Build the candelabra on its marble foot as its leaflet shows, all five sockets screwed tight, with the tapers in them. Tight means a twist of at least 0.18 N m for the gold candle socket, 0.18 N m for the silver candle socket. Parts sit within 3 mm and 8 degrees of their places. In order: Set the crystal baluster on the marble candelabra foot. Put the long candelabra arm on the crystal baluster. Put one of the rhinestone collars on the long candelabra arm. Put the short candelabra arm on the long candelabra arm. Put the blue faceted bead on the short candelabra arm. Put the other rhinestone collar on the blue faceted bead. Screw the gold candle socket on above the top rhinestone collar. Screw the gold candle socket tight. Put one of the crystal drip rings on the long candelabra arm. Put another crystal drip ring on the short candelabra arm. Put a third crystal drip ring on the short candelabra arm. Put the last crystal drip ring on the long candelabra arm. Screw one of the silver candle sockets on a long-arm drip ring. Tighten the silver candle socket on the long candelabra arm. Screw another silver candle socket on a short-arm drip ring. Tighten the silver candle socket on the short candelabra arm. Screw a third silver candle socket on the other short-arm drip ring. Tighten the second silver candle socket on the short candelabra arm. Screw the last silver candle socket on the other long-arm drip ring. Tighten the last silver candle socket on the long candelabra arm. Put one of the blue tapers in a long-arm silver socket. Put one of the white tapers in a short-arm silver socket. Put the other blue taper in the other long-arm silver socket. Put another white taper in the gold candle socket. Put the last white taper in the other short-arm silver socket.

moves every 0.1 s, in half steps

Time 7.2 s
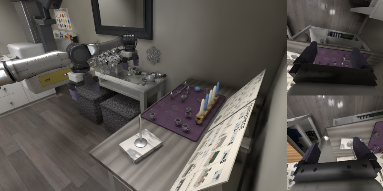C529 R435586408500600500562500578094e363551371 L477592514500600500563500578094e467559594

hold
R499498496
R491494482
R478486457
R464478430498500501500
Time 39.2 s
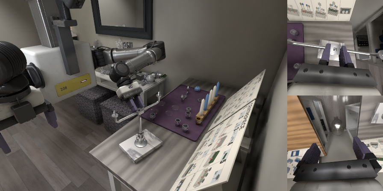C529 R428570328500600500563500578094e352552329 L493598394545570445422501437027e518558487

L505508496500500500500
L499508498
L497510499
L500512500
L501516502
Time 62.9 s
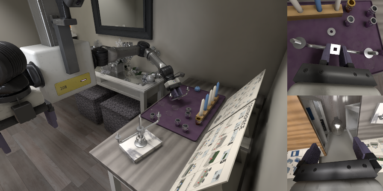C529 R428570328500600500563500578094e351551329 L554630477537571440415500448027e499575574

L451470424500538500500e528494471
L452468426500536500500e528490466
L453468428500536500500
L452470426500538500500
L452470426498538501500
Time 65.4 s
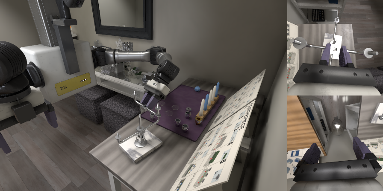C529 R428570328500600500563500578094e351551329 L500596398445571455437500578027e522569501

hold
L500500500
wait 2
L486500490
L473502478
L470508475
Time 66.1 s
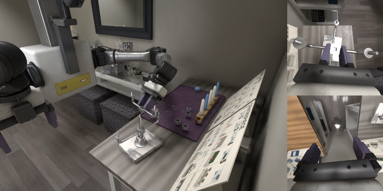C529 R428570328500600500563500578094e351551329 L496597395445571456437500578027e521569498

L475512479
L486512490
L495508498
L500508500
L500510500
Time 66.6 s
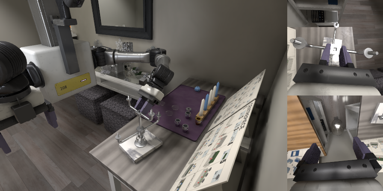C529 R428570328500600500563500578094e351551329 L493600393445571455437500578027e521570496

L500512500
L501514502
L501510502
hold
hold
L500508500
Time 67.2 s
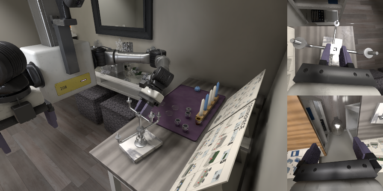C529 R428570328500600500563500578094e351551329 L494602394445571455437500578027e521572496

L500516500e501498497
L500526500e500502500
L500532500e499516498
L500544500e499524498
L500548500
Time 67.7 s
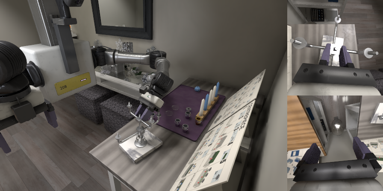C529 R428570328500600500563500578094e351551329 L493608393445571455437500578027e521575496

L500544500
L502532499
L502524499
L500516500
hold
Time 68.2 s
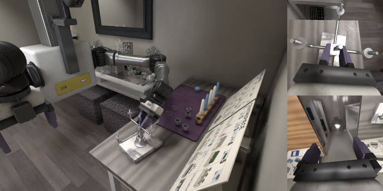C529 R428570328500600500563500578094e351551329 L494618393445571455437500578027e521579496

hold
L500502500502500499513
hold
hold
hold
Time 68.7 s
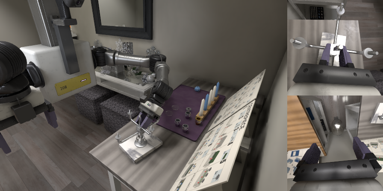C529 R428570328500600500563500578094e351551329 L494618393445571456437500578030e521579496

hold
hold
hold
hold
L512484510
L525468521
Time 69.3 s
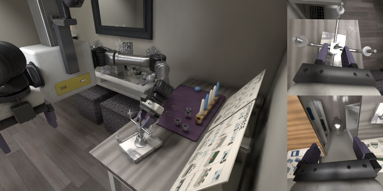C529 R428570328500600500563500578094e351551329 L494617394445571456437500578040e521579496

L536454529
L541452536500498500500
L549464546499486498500
L554482555501472497519
L554494561504464499500
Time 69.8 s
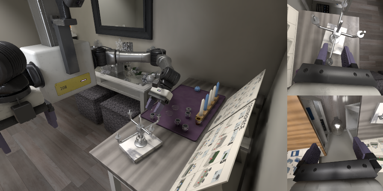C529 R428570328500600500563500578094e351551329 L508608407453572449426500568041e522574510

L551498560504462499500e499480579
L551500558503464497500e494482577
L551500558503464497500e490486574
L549502559504462499500e487486571
L551502558502462499500
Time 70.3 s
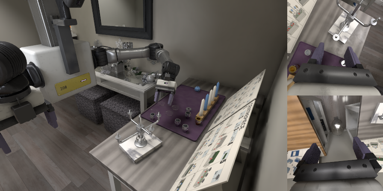C529 R428570328500600500563500578094e351551329 L521607422473574439409500541059e520569531

L551506560502464499500
L551506560504464499500
L550508561504462501500
L551510560504462501500
L551512560504464499500
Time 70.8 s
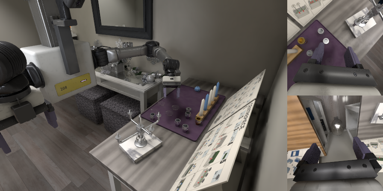C529 R428570328500600500563500578094e351551329 L535609438496576435400500506059e515569547

L550512561504464499500e479494548
L550514563504462501500
L552514562504462501500
L550516563504462501500
L550514563503464501500
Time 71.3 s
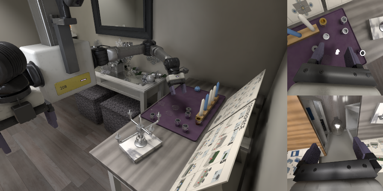C529 R428570328500600500563500578094e351551329 L549613455518578441404500471059e510569558

L550514563503464501500
L550514563504462501500
L550514563504462501500
L549514565503462503500
L549514565503462503500
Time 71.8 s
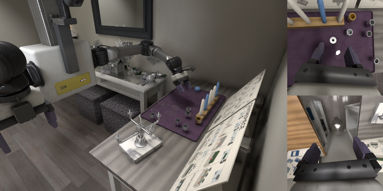C529 R428570328500600500563500578094e351551329 L564617474537581454423500437059e506570565

L548514563503464501500
L548514563503464501500
L549514565503462503500
L549514565503462503500
L549514565503462503500
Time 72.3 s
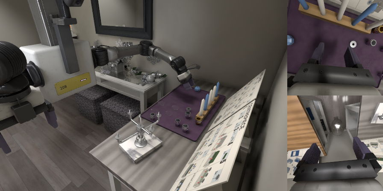C529 R428570328500600500563500578094e351551329 L578621492549583472449500414059e504571568

Re498500501 L547514564501462502500e500496500
L547514564501462502500
L547512566501464504500
L547514566501464504500
L547514564501462504500
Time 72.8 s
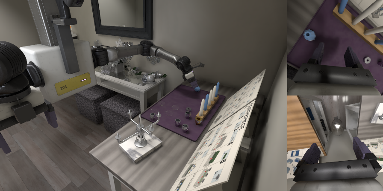C529 R428570328500600500563500578094e351551329 L590625508553584488479499402059e505571567

L545514565501462504500
L545514565501462502500
L544514563501464502500
L542512557501466504500
L535510551501470504500e516498475
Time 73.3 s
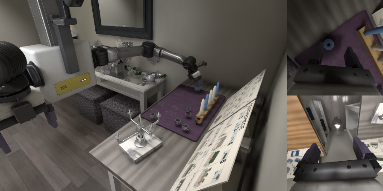C529 R428570328500600500563500578094e351551329 L603629527550586508517500401059e508573561

L525506534501480502500e513496478
L516504520500488500500
L506504511500494500500
L502502506500496500500
hold
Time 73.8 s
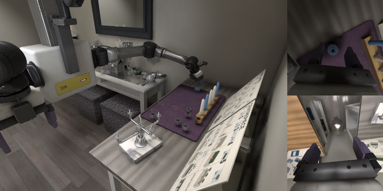C529 R428570328500600500563500578094e351551329 L606630531548587513525500403059e510572558

hold
hold
L500520500
L500542500
L500556500
L500556500
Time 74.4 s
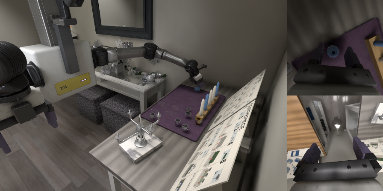C529 R428570328500600500563500578094e351551329 L606638531548587513526500403059e511575556

L500544500
L500528500
L500514500
hold
hold
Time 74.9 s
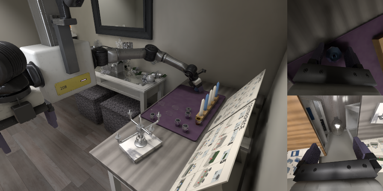C529 R428570328500600500563500578094e351551329 L606645531548587513526500403059e512577554

L500500500500500500460
L500500500500500500460
L500500500500500500460
hold
L500500500500500500460
L500500500500500500460
L500500500500500500490
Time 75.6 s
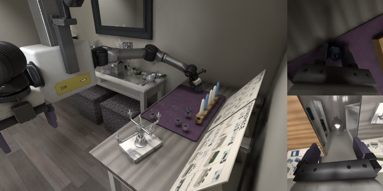C529 R428570328500600500563500578094e351551329 L606645531548587513526500403040e512577554

L500500500500500500490
L500500500500500500490
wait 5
L494482494
L484462480500502500500
L465456455
L445460435500502500500
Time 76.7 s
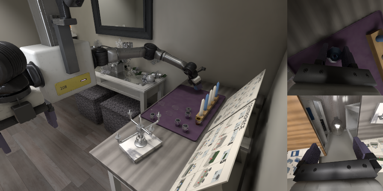C529 R428570328500600500563500578094e351551329 L603639528549587513525500403040e510575558

L435462421500504500500
L433460420500504500500e496482512
L433460420501504502500e499484504
L435462419501504502500e499488498
L435462419501504502500e504488492
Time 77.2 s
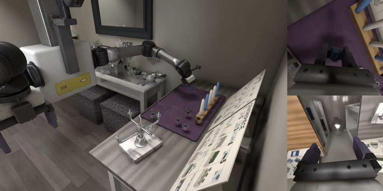C529 R428570328500600500563500578094e351551329 L584627505549586511521500402040e509571561

L433462420498504501500e509486484
L435460419498504501500
L435462419501504502500
L432462418501504502500
L432462418501504502500
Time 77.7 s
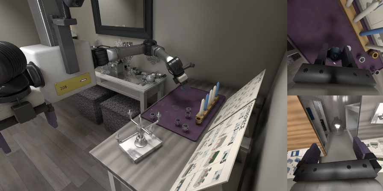C529 R428570328500600500563500578094e351551329 L565617483550586509517500402040e512568555

L434460418500504500500e522478449
L434460418500504500500e523474445
L433462420501504502500e521474441
L433462420501504502500
L435462419500504500500
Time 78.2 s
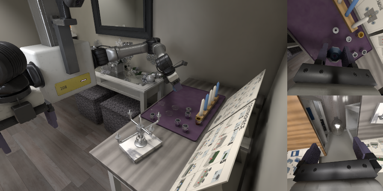C529 R428570328500600500563500578094e351551329 L547606462550586507514500401040e518561540

L435460419
L433462420500504500500
L434462422500504500500e509468418
L435464421501504502500e504464418
L434468418501504502500
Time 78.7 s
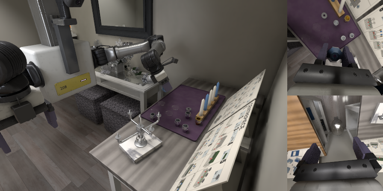C529 R428570328500600500563500578094e351551329 L529595440550586505510500401040e520554518

L431476416500504500500
L429484415498504501500e490480402
L430494417498504501500e481464405
L430500417500506500500e474466403
L429506415e473486401
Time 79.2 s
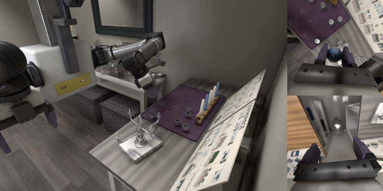C529 R428570328500600500563500578094e351551329 L509592417550586503506500400040e517546491

L429510415500504500500e468496401
L431512416500504500500
L435512421500504500500
L448510438498504501500
L464508458498504501500
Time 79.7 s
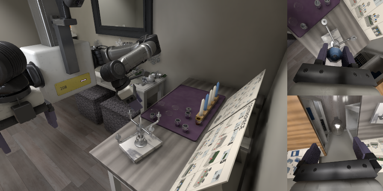C529 R428570328500600500563500578094e351551329 L491595396550586502503500400040e507547467

L482504479
hold
hold
hold
hold
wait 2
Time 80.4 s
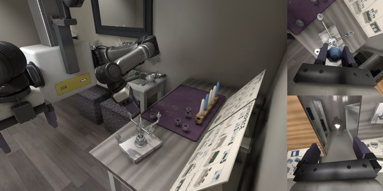C529 R428570328500600500563500578094e351551329 L489595393550587501502500400040e505547464

hold
hold
L517500500
L534500500
L537506502
L529512502
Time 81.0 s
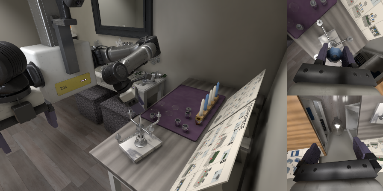C529 R429570328500600500563500578094e351551329 L495596393550587501502500400040e507548466

L515512501
L504510501
L500510500
L500510500
L500512500
